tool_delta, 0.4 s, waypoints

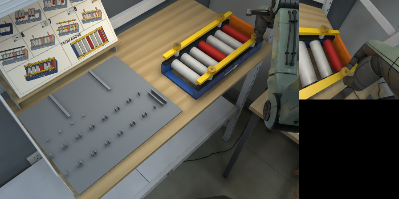R 412 742 877, 0 100 0, 20 0 98, 8, tips 16 38 148, 22 76 149, 8 54 76, -14 52 67. Base. Camera 855, -1 80 61, 100 1 0

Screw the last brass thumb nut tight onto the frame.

R500500500500500500492t518529489i503477492m500500500r500500500 B500500500
